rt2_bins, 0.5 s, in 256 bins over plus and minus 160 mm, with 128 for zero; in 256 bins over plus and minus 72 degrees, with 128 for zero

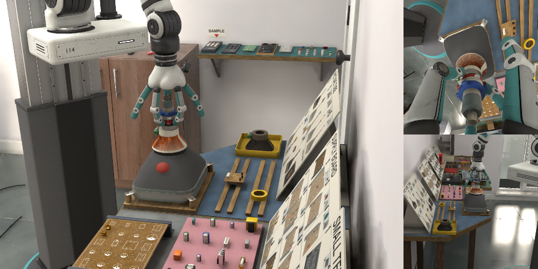R 479 88 216, 0 0 -100, 86 -51 0, 46, tips 0 -30 146, 90 -29 145, 18 25 146, -19 26 146, -94 -31 144. Base. Camera 1675 -618 710, -77 52 -37, 57 82 -2

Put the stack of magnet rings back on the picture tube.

0 128 128 120 128 128 128 178 128 120 131 128 128 128 134 133 130 123 135 130 128 128 128 128 128 128
